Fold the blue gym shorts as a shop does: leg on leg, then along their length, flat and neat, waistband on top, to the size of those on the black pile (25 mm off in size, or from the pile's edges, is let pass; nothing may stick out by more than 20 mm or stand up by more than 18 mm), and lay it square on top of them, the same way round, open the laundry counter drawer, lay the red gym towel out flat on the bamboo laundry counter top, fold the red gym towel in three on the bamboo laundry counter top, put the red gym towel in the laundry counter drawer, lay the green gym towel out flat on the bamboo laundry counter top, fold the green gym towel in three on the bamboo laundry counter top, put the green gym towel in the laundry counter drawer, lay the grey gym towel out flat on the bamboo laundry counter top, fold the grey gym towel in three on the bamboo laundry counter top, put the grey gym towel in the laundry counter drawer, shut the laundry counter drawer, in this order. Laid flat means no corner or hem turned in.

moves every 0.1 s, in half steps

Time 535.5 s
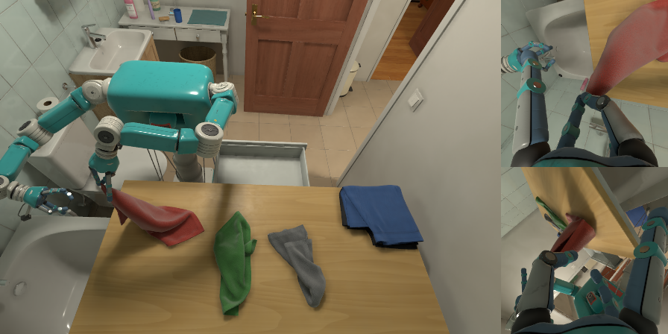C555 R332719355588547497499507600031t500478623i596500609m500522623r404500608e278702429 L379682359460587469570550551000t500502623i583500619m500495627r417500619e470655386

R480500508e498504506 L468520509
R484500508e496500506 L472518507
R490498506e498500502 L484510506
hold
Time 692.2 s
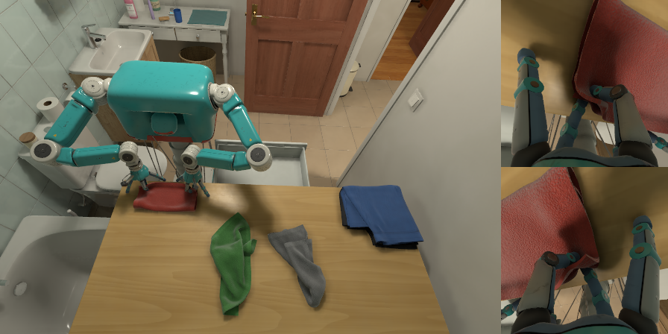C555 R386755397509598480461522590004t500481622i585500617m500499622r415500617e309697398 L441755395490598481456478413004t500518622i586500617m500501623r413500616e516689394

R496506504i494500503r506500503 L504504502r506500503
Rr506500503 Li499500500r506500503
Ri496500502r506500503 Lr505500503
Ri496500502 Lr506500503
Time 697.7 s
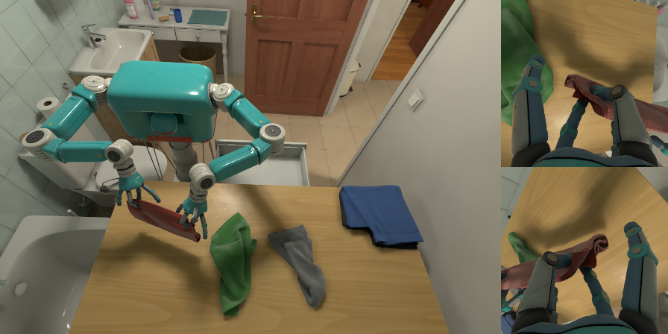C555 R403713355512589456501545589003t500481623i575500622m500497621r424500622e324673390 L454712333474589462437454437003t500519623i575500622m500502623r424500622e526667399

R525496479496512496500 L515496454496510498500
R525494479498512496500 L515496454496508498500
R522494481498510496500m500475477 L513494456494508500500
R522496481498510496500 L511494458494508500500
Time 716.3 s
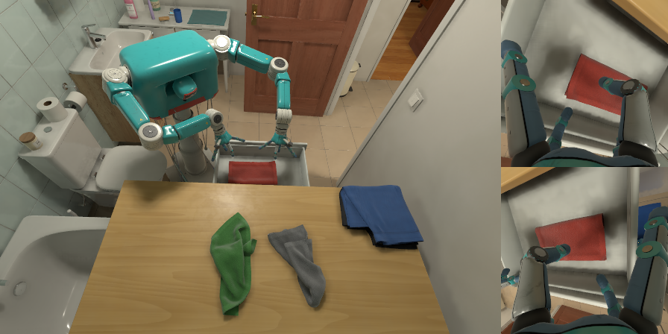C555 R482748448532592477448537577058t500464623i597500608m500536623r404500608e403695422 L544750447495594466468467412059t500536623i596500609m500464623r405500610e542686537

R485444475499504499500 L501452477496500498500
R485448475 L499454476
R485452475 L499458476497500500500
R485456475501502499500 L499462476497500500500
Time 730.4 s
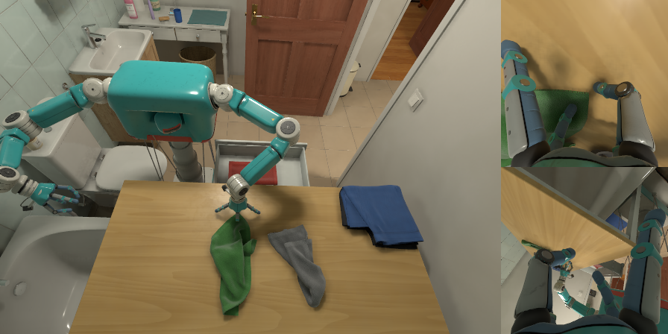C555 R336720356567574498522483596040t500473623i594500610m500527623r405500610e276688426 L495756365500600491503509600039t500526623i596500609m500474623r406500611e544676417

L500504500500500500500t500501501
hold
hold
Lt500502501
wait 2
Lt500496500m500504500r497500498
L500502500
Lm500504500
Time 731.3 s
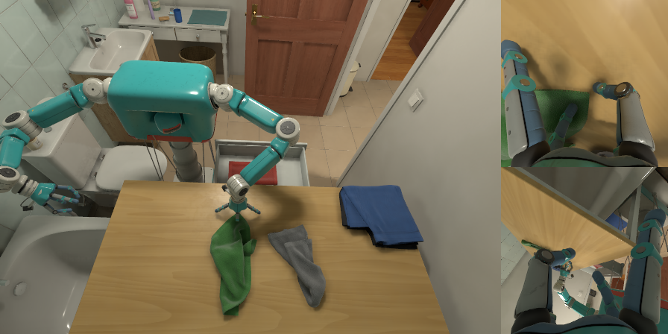C555 R336720356567574498522483596040t500473623i594500610m500527623r405500610e276688426 L495756365500600492503508600037t500525623i596500609m500475623r405500610e544676417

Lt500496500m500505500
Lt500496500
Lm500505500
Lt500496501m500505500
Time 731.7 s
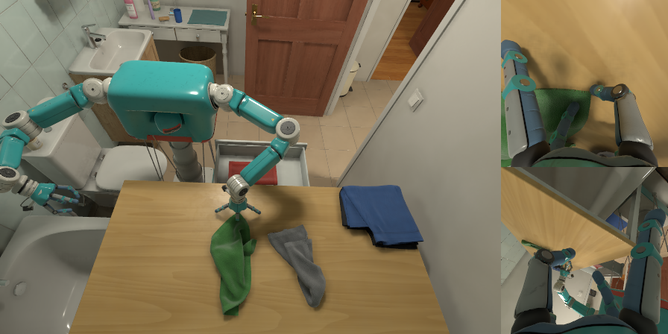C555 R336720356567574498522483596040t500473623i594500610m500527623r405500610e276688426 L495756365500600491503509600026t500519622i596500609m500480623r404500608e544676417

Lm500505500
L501502503t500496501m500505500
Lt500495500m500505500
L500504500t500495500m500505500
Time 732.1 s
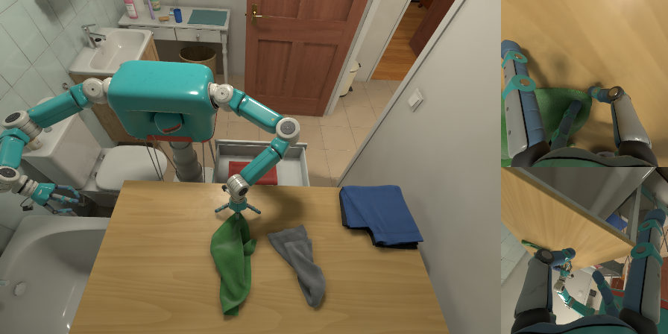C555 R336720356567574498522483596040t500473623i594500610m500527623r405500610e276688426 L495756365500600491503509600017t500515623i596500609m500484623r404500608e544676417

Lt500495500m500505500
Lt500495500m500505500
Lt500495500m500505500
Lt500495500m500505500
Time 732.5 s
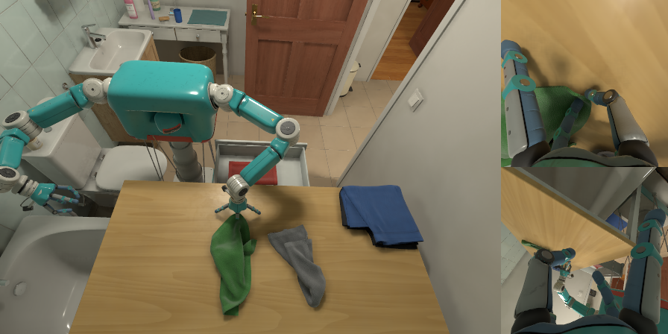C555 R336720356567574498522483596040t500473623i594500610m500527623r405500610e276688426 L495756364500600491503509600007t500509623i596500609m500489623r404500608e544676417

Lt500495500m500500499
L501506505t500494499m500500499
Lt500493499
L501504503t500494500
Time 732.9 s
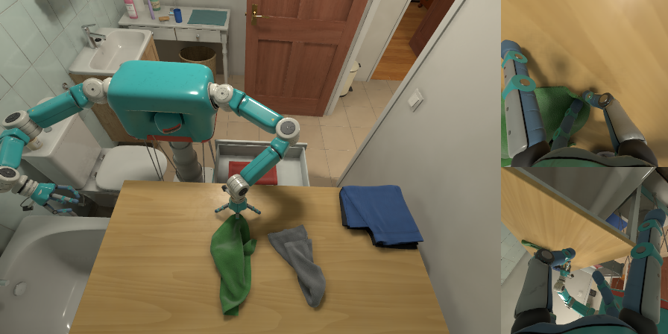C555 R336720356567574498522483596040t500473623i594500610m500527623r405500610e276688426 L495756365500600491503509600004t500505624i596500609m500487623r404500608e544676417

Lt500497499
Lt500490494i499500501m500515493r502500502
Lt500482486i497500503m500527483r505500504
Lt500477482i494500505m500533476
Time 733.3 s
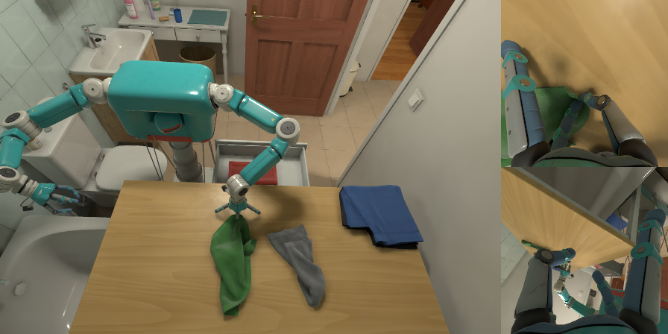C555 R336720356567574498522483596040t500473623i594500610m500527623r405500610e276688426 L495756365500600491503509600002t500503624i595500610m500487623r405500610e544676417

L501502503i493500505r505500504
Li494500504r505500504
L501504503i495500504r505500504
Li494500504r506500504
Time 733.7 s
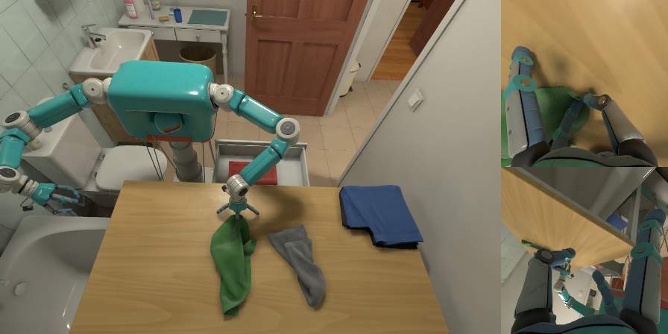C555 R336720356567574498522483596040t500473623i594500610m500527623r405500610e276688426 L495756365500600491503509600002t500503623i588500615m500487623r411500615e544676417

Lr506500504
Lr506500504
Li496500502r506500503
Li496500502
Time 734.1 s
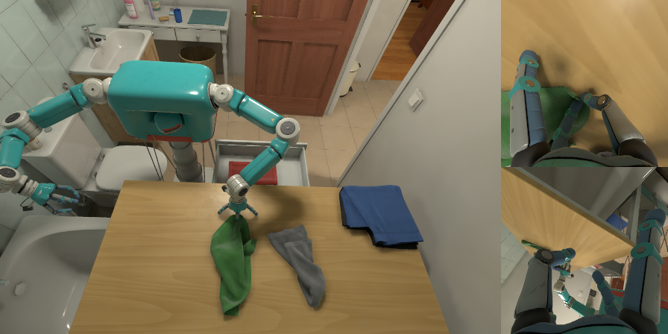C555 R336720356567574498522483596040t500473623i594500610m500527623r405500610e276688426 L495756365500600491503509600002t500503623i582500619m500487623r418500619e544676417

L501506503i495500502
Li496500502r504500502
L501504503i496500502r504500502
hold
Li498500501
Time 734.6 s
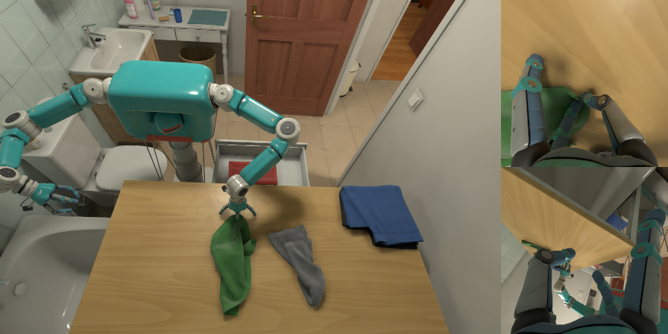C555 R336720356567574498522483596040t500473623i594500610m500527623r405500610e276688426 L495756365500600491503509600002t500503623i576500622m500487623r424500622e544676417

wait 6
L501498503
L499492502
L498484499
L498478499
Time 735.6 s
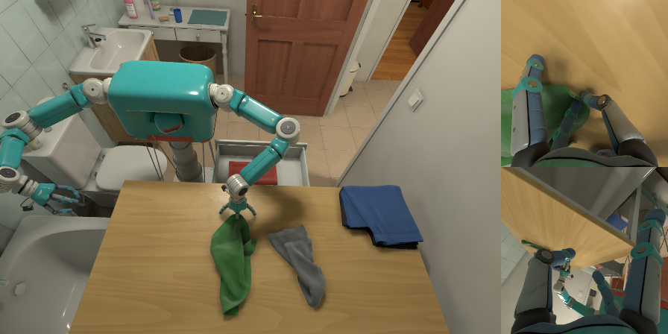C555 R336720356567574498522483596040t500473623i594500610m500527623r405500610e276688426 L495754364500600491503509600002t500503623i576500622m500487623r424500622e544676417

L498476499
L498476499
L498478499
L498482499
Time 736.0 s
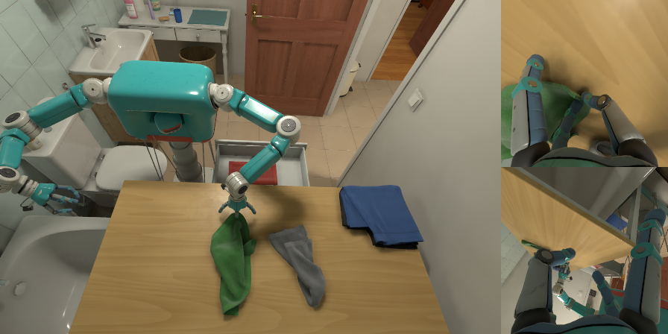C555 R336720356567574498522483596040t500473623i594500610m500527623r405500610e276688426 L494750364500600491503509600002t500503623i576500622m500487623r424500622e544674417

L498488499
hold
hold
hold
E491495
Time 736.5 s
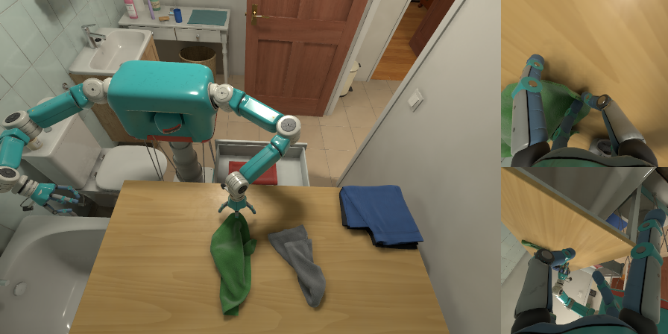C555 R336720356567574498522483596040t500473623i594500610m500527623r405500610e276688426 L494749364500600491503509600002t500503623i576500622m500487623r424500622e544673417

E468482
E438465
E415452
E412451
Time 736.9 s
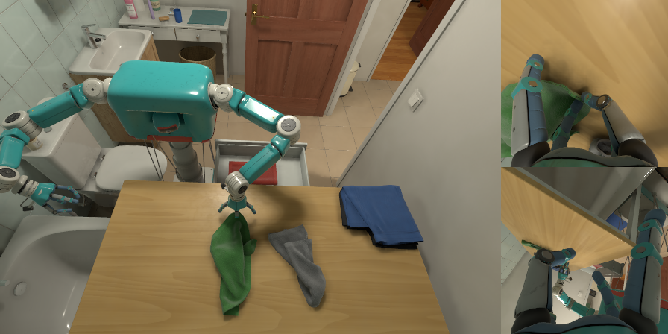C555 R336720356567574498522483596040t500473623i594500610m500527623r405500610e276688426 L494749364500600491503509600002t500503623i576500622m500487623r424500622e544673417

E432462
hold
hold
hold
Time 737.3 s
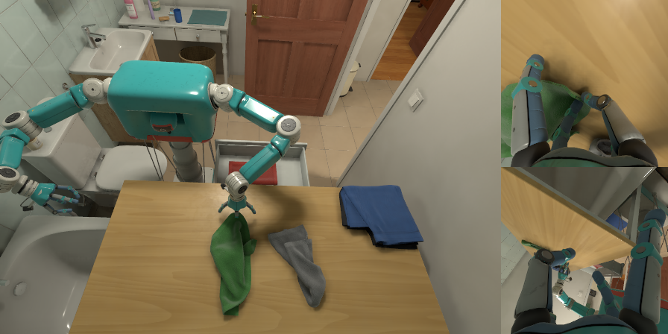C555 R336720356567574498522483596040t500473623i594500610m500527623r405500610e276688426 L494749364500600491503509600002t500503623i576500622m500487623r424500622e544673417

hold
hold
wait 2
L496484500500496502500
L492470497500492502500
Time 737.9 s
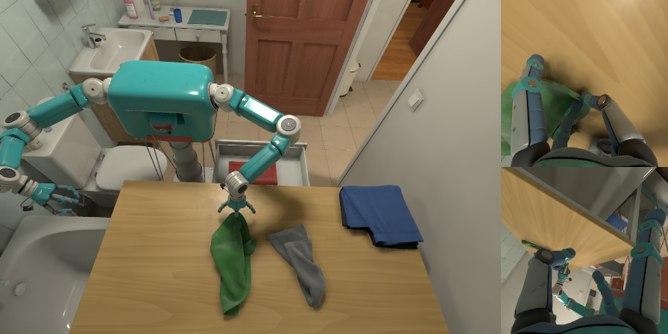C555 R336720356567574498522483596040t500473623i594500610m500527623r405500610e276688426 L494747363499600491501509600002t500503623i576500622m500487623r424500622e544673417

L490462497500490502500
L488462497500490502500
L486460495498490502500
L486458497498488504500
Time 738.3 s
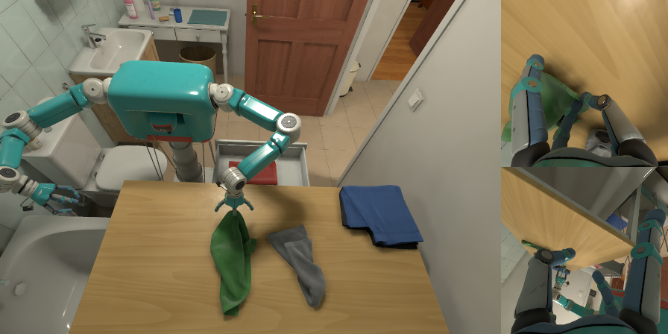C555 R336720356567574498522483596040t500473623i594500610m500527623r405500610e276688426 L491739362498600490493510599002t500503623i576500622m500487623r424500622e543670416

L484458497500488504500
L484456495500488502500
L482454495498486504500
L480456497498486504500
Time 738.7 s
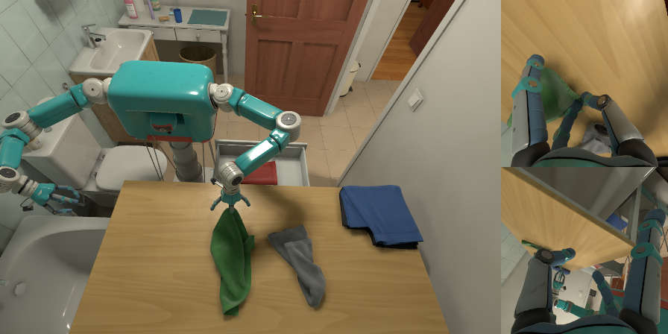C555 R336720356567574498522483596040t500473623i594500610m500527623r405500610e276688426 L487730361497599489483510598002t500503623i576500622m500487623r424500622e543667416

L478454496498486504500
L476454494500486504500
L476452494500486504500
L476452496498486504500
